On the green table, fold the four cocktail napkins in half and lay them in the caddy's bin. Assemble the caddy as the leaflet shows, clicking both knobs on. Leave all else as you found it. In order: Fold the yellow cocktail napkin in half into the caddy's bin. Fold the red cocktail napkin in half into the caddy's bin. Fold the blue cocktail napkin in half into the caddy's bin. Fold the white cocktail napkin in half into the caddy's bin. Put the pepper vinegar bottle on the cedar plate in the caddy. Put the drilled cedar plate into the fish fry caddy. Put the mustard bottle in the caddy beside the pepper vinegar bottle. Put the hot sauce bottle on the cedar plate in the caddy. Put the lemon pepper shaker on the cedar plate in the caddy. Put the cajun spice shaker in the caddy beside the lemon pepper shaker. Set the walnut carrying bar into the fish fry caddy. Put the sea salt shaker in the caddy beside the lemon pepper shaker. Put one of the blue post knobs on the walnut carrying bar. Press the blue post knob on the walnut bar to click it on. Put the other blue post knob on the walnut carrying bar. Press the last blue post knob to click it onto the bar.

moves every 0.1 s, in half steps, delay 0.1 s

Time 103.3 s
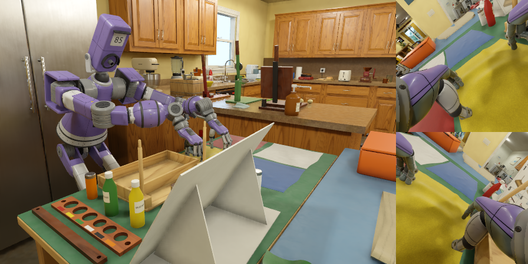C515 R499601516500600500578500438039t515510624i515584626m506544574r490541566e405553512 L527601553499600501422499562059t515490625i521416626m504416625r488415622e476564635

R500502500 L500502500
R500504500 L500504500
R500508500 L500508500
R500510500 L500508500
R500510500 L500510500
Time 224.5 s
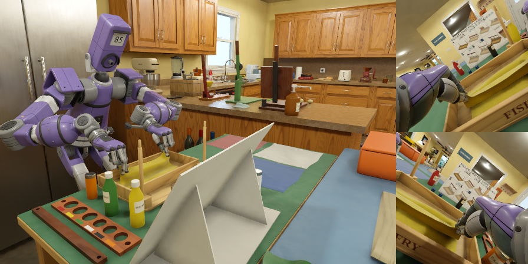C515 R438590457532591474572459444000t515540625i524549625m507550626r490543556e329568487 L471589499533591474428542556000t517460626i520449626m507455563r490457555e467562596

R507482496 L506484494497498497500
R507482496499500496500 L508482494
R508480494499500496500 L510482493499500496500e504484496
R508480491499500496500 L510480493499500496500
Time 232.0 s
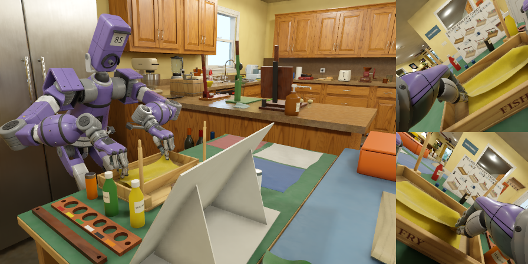C515 R437594458525595481575469442000t515540625i524549625m507550626r490543556e332567486 L470594500525595481425532559000t517460626i520449626m507455563r490457555e466562595

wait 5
Rt501514495i498495498m499494496 Lt500484495i499513495r500500501
Rt501505498i499503500m499501498r500499503 Lt499494497i498505497m500501504r500501504
Rt500492499i501512501m499512499r500497507 Lt499507499i497492500m500501509r500503507
Rt500486500i500516501m499516500r500498506 Lt499513498i496481501m500500508r500501506
Rt500484500i500516500m500515500r500499506 Lt500513498i496482499m500500506r500501506
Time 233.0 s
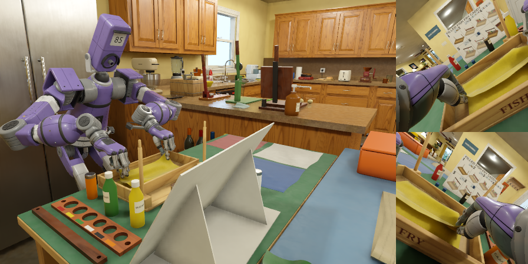C515 R437594458525595481575469442009t515535624i525559626m506560625r490540561e332567486 L470594500525595481425532559001t515465625i517443626m507456570r490459562e466562595

Rt500491500i499509499m500508500r500500505 Li498488499m500500504r500500504
Rm500502500 Lt500504500i499498499m500500502r500501503
Lm500500502
hold
Lt500499500
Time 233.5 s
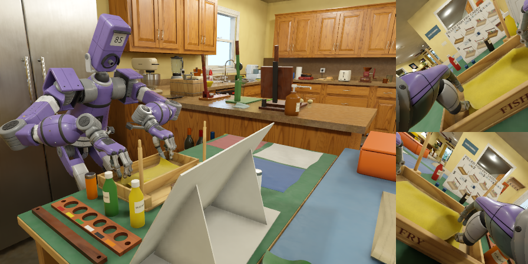C515 R437594458525595481575469442027t515526624i524568625m506567626r490540566e332567486 L470594500525595481425532559014t515474624i515432625m507456574r490460566e466562595

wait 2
R496500496501500501500 L501498507500500503500
R490498493 L503498511
R487496493501500501500 L504498516501500504500
R487496493500500503500 L504496516
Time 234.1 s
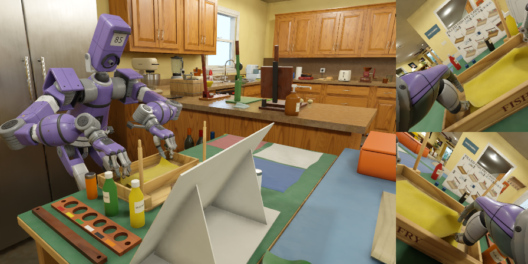C515 R435593457524595481575470442027t515526624i524568625m506567626r490540566e331566486 L470593502524595481425530559014t515474624i515432625m507456574r490460566e467562596

R487494493 L504494516
R486492492501500501500 L504492516501500501500
R484486493 L503486517
R484478493 L502478518
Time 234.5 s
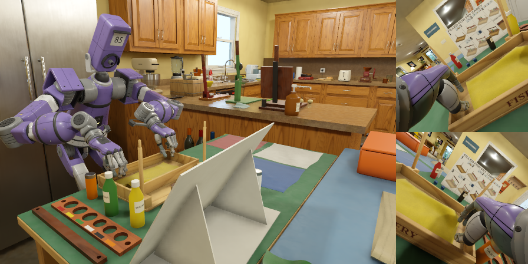C515 R432592455523596482576471441027t515526624i524568625m506567626r490540566e328564486 L471592505523596482424529559014t515474624i515432625m507456574r490460566e469562599

R486472497 L497472514
R487470502 L494470511
R489470506 L492468511e507482501
R487466507 L490466510e506480500
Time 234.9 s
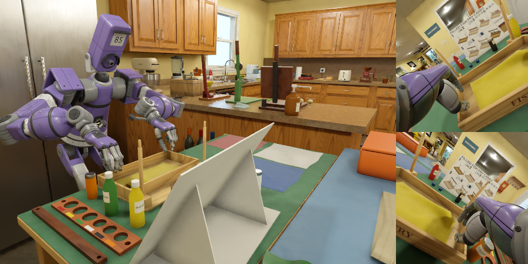C515 R430586455523596482576471441027t515526624i524568625m506567626r490540566e326561485 L470586508522596482425529559014t515474624i515432625m507456574r490460566e470559600

R486466511 L489466511e504482499
R486470511 L486470511e504486499
R485474513 L485472513
R485474513 L483474511
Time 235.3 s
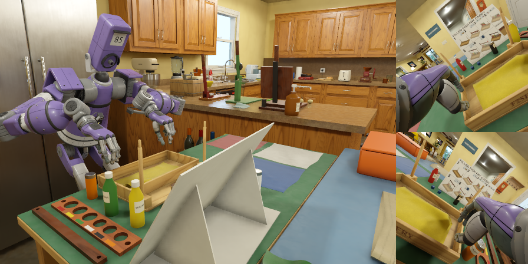C515 R427579458523596482576471441027t515526624i524568625m506567626r490540566e323558485 L468579510523596482424529559014t515474624i515432625m507456574r490460566e471556600

R483476514 L482478510
R485480516 L482482510
R486484514 L483484511
R487486513 L485486510
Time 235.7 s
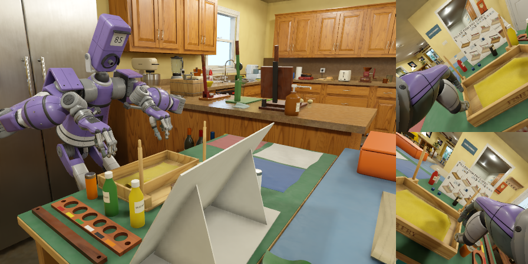C515 R423575461523596482576471442027t515526624i524568625m506567626r490540566e320555485 L464575513523596482425529559014t515474624i515432625m507456574r490460566e471555600

R489490511 L486488509
R489492511 L486490506
R490492510 L489492506
R492492509 L489494506
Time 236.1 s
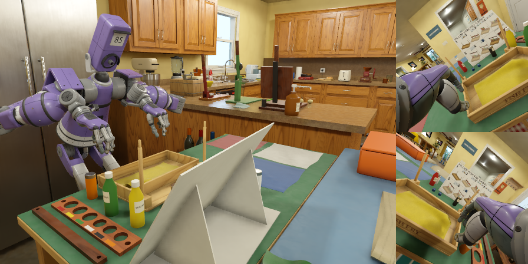C515 R421573463523596482576471441027t515526624i524568625m506567626r490540566e318554485 L461573514523596482425529559014t515474624i515432625m507456574r490460566e471554599

L493496504
hold
hold
hold
R511506497501502501500t500505500i500496500m500494500e516500496
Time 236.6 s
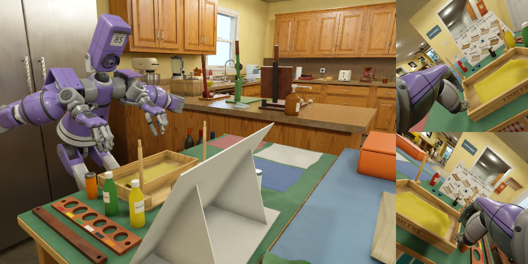C515 R421572463523596482576471441027t515526624i524568625m506567626r490540566e318553485 L460572515523596482424529559014t515474624i515432625m507456574r490460566e471554599

R523510494e528512494
R535516490t500505500i500496500m500494499e540522494
R541520487501500501500t500504500i500496500m500494499
R549526484t500504500i500496500m500495500
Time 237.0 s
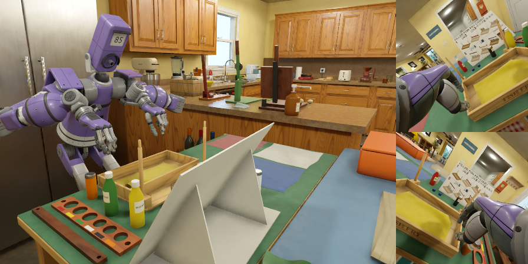C515 R426575462522596483575472441016t515531624i524564625m506561625r490540566e325557484 L460572515523596482424529559014t515474624i515432625m507456574r490460566e471554599

R556532480503502503500t500504500i500496500m500496500
R562538477503502503500t500504500i500495500m500496500
R565538474501502504500t500504500i500496500m500495500
R563540473503500506500t500504500i500495500
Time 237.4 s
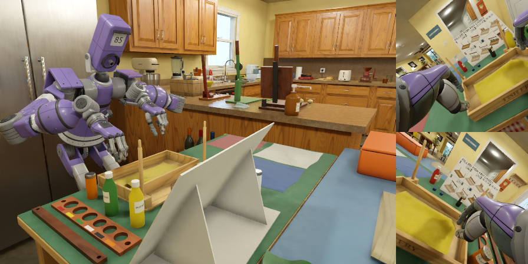C515 R437582458519597485576475439006t515535624i524558625m506555625r490540566e339563484 L460572515523596482424529559014t515474624i515432625m507456574r490460566e471554599

R558538473t500504500i500495500m500496500
R546538476503500503500t500504500i500495500
R534534480t500504500i500496500
R523530483t500502499i499499499m500499499
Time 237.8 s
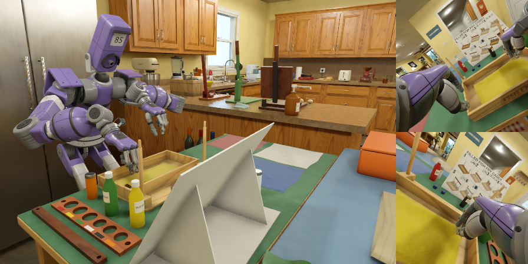C515 R448590453516598487576480439000t515540624i524553626m506551625r490540566e350566485 L460572515523596482424529559014t515474624i515432625m507456574r490460566e471554599

R514526489500500500500t500507498i499497499m500496499r500500498
R507518496t501511496i498495498m500494497r500500497
Rt501508498i499496499m500495498r500500497
Rt501509496i499495498m499494497r500500497
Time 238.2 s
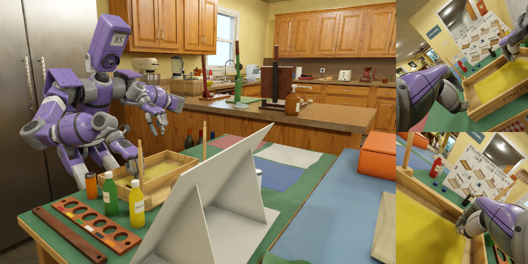C515 R451594451516598488577480439000t515542624i523551625m507550625r490540564e352567486 L460572515523596482424529559014t515474624i515432625m507456574r490460566e471554599

Rt501510496i499495498r500500497
R500500497r500500497
R501504496r500500497
R503508497r500501497
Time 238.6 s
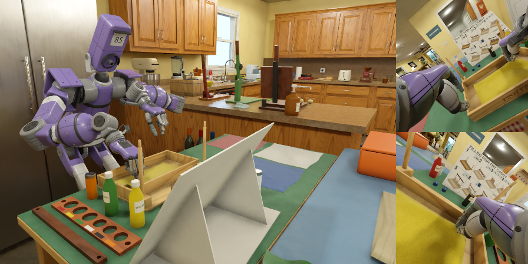C515 R451594450516598488576480439000t515543624i523551625m506549625r490540560e352567486 L460572515523596482424529559014t515474624i515432625m507456574r490460566e471554599

R503512497r500501497
R504512496
R506510497r500501498
R506510497497500500500
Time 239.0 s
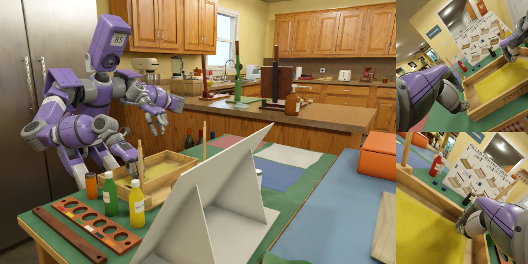C515 R452596450516598488576480439000t515543624i523551625m506549625r490541557e353568486 L460572515523596482424529559014t515474624i515432625m507456574r490460566e471554599

R504512496r500501499
R503512494r500501499
R504510496
R503508497
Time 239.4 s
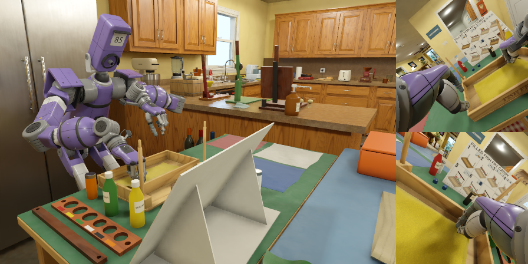C515 R453599449516598486576479439000t515543624i523551625m506549625r490543556e354569487 L460572515523596482424529559014t515474624i515432625m507456574r490460566e471554599

R501506499
hold
hold
hold
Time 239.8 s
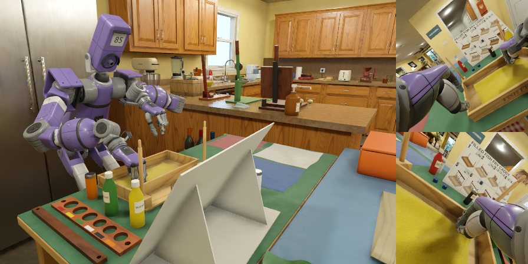C515 R453600449516598486576479439000t515543623i523550625m506549625r490543555e354569487 L460572515523596482424529559014t515474624i515432625m507456574r490460566e471554599

R500502500
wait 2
R499490501
R497474503501500499500e496484493
R496458504
R489452509501500501500m500496498
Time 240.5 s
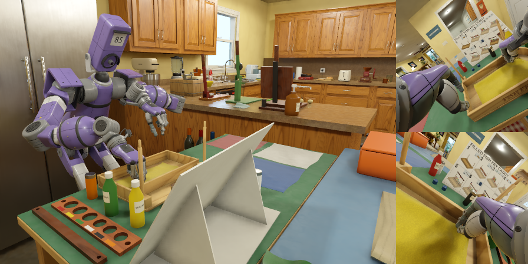C515 R452595449517598487576479439000t515543623i523551625m506549625r490543555e353567486 L460572515523596482424529559014t515474624i515432625m507456574r490460566e471554599

R479446519503500503500t500500499i500503500m501504500r500499502
R468440527504500504500t500483501i501515501m501516501r500499505
R456440536504500504500t500475502i501523501m501527501r500496508
R449450543506498506500t500474501i500519500m500522500r500497507
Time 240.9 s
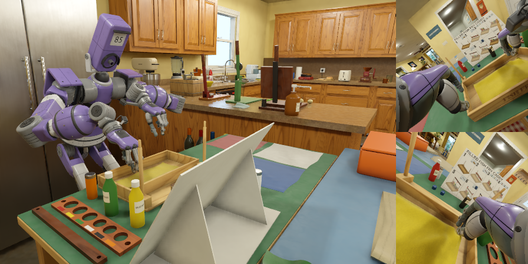C515 R446583454514598489577482438018t515531624i524563626m507563626r490541560e349563484 L460572515522596482424529559014t515474624i515432625m507456574r490460566e471554599

R447460546507500507500i500516500m499516500r500499506
R447468543506500508500
R451478541506500508500i500505500
R456486536504500507500e466482495
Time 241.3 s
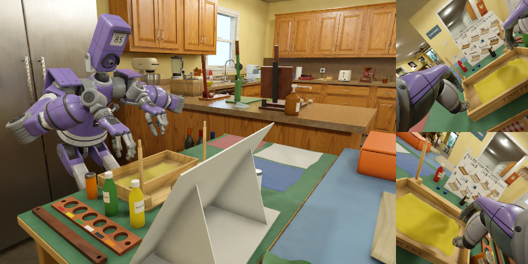C515 R435576463510599492577487438049t515515624i524579626m506579626r490540566e341560482 L460572515522596482424529559014t515474624i515432625m507456574r490460566e471554599

R463492531506500506500
R470496524
R483498514
hold
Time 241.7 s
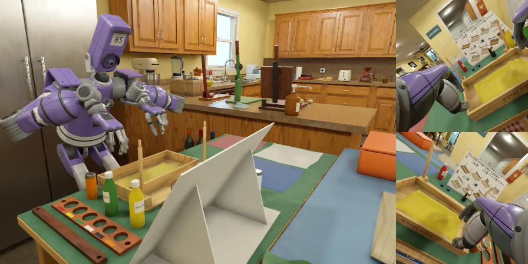C515 R429575469508600494578490438049t515515624i524579626m506579626r490540566e336557482 L460572515523596482424529559014t515474624i515432625m507456574r490460566e471554599

hold
hold
Lt500501501i500498501
Lt500509502i500489502m499499509
Lt500522502i504476502m498489532
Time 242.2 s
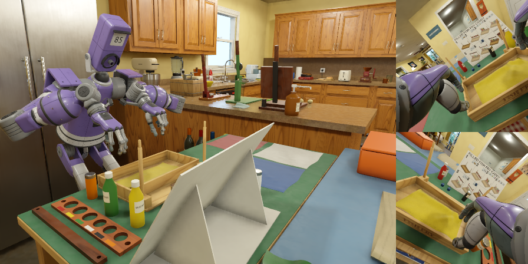C515 R429575469508600495578491438049t515515624i524579626m506579626r490540566e336557482 L460572515523596482424529559016t515475625i515431626m507456575r490460566e471554599

Lt500532499i507469499m497464547
Lt500529497i505475497m498446539
Li506485497m502450519
Lt500508498m503470503
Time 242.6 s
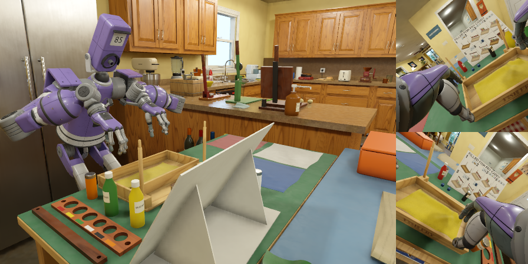C515 R429575469508600495578491438049t515515624i524579626m506579626r490540566e336557482 L460572515523596482424529559086t515507624i521398625m504415625r490460566e471554599

Lm502487499
hold
Lm500498500 B500502503
B499508514
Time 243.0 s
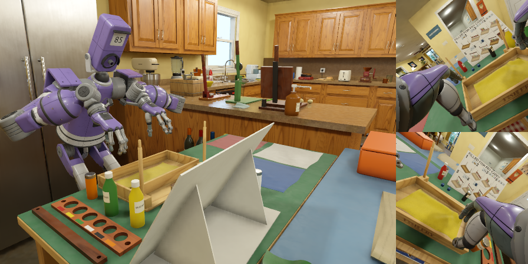C515 R429575469508600495578491438049t515515624i524579626m506579626r490540566e336557482 L460572515523596482424529559096t515512623i524395625m506394625r490460566e471554599

B497516528
B495524542
B494529550
R500500503 B493532555
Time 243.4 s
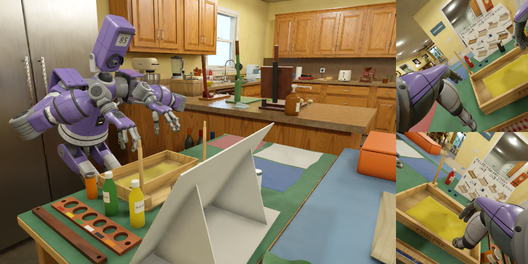C515 R445575482508600496583491445049t515515624i524579626m506579626r490540566e354557489 L472572531524596484419529552096t515512623i524395625m506394625r490460566e476554619

B493531553
B494527547
B496521537
B497513523
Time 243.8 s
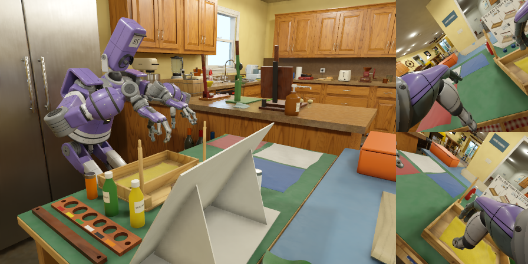C515 R467575508508600496590491458049t515515624i524579626m506579626r490540566e375557500 L487572560526596488413529540096t515512623i524395625m506394625r490460566e478554646

hold
hold
hold
hold
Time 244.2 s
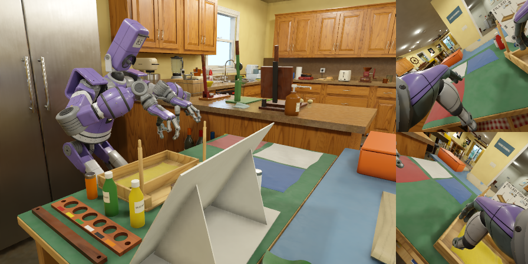C515 R470575512509600497591491460049t515515624i524579626m506579626r490540566e377557501 L488572565526596488412529538096t515512623i524395625m506394625r490460566e478554649

hold
hold
hold
R507500510500502500500 L509502508501502501500t500496501i500505501m500504500
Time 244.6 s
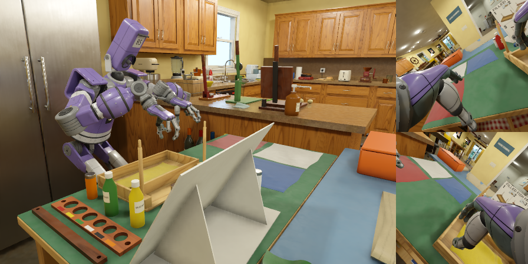C515 R470575512509600497591491460049t515515624i524579626m506579626r490540566e377557501 L489572565526596489412529538096t515512623i524395625m506394625r490460566e478554649

R514500523501504501500 L520502517t500491501i500511501m500510500
R517500531 L527504524501504504500t500489501i500511500m500512500
R519502532500504503500 L528504525501504504500t500487500m500512500
R521502535500506503500 L531504528503504506500t500488500i500507499m500512500
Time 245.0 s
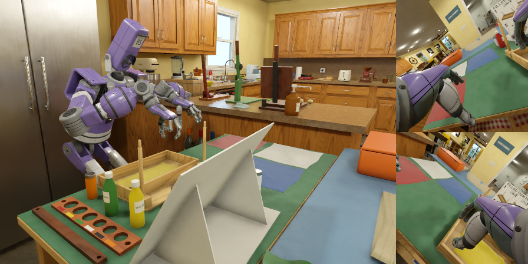C515 R473575517508600497590492458049t515515624i524579626m506579626r490540566e383559503 L493573568524596489412527540081t515502624i524408626m506404625r490460566e479555655

R524502538501506504500 L533506529503506506500t500488500i500511500m500512500
R527504544501506504500 L538506535503506506500t500493500i500512500m500511500
R530504549501506504500 L543508539503506506500t500495500i500505500m500505500
R534504553503508503500 L546510542504508507500t500496500i500503500m500503500e502490555
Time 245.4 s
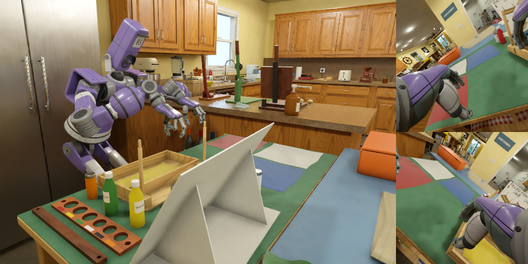C515 R478576526505600498589495454049t515515624i524579626m506579626r490540566e394560507 L500574575520597490413522544055t515490624i524419625m506419625r490460566e479555664

R536506558503508503500 L548512548506508508500t500497500e499494558
R539508563501508504500 L554512553504508510500t500493500i500504500m500504500r500499498e496494558
R542510569501510504500 L557516556504510510500t499500500i500501500m500501500r500499500
R544510572501510504500 L561514558504510510500t499500500r500500501
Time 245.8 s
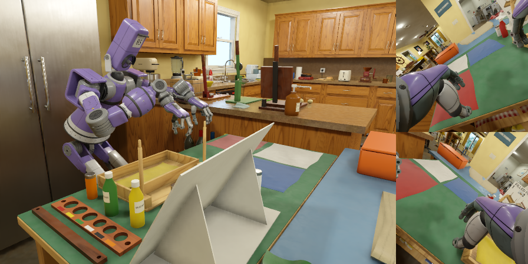C515 R486577538502600499586498449049t515515624i524579626m506579626r490540566e407561515 L510577585513599493414515549047t515484624i524422625m506421625r490459565e478553675

R546512576503508506500e570496555 L561518560504510510500t500502500
R552514584503506506500e570494563 L566518567504508510500i500499500
R556516592501506504500e570494572 L567520572506508508500
R559518597503506503500e567494580 L571518579507506510500
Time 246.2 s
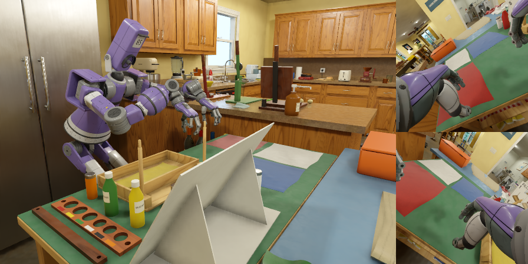C515 R496580554498600501583502444049t515515624i524579626m506579626r490540566e422561528 L523580598506600496417507555049t515486624i524421625m506421625r490460566e477552685

R557520593504504504500e559482575 L570520580507504510500
R554520587503504503500e551462565 L570518577506504508500
R549522579503504503500e544460560 L566522573506504508500
R541524566503504503500e534476559 L556524566507504507500
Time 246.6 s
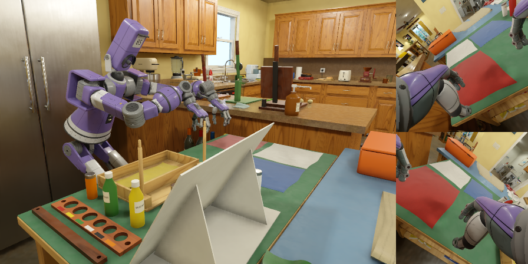C515 R507584573495600503580506441049t515515624i524579626m506579626r490540566e433555543 L537585614499600500419499559050t515486624i524421625m506421625r490460566e476551689

R533526555503504503500 L546524553506504506500
R524528541503504503500 L534524539506504506500
R517526528 L524524527506504506500
R510526515503502500500 L513524515504502504500
